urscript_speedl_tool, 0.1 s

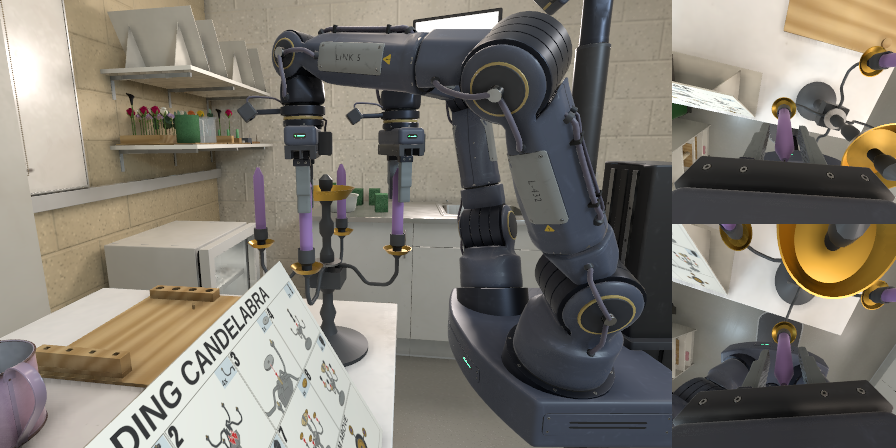R 118 97 745, 0 100 0, -23 0 97, 40. L -51 96 637, 0 100 0, 2 0 100, 40. Base. Camera 1330, 0 20 98, 100 1 0

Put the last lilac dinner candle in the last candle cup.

speedl(in_tool([-0.060, 0.002, -0.049, 0.00, 0.00, 0.00]), a=5) # right
rq_move(162) # right
speedl(in_tool([-0.072, -0.001, -0.052, 0.00, 0.00, 0.00]), a=5) # left
rq_move(162) # left
set_base([0.000, 0.000, 0.00])
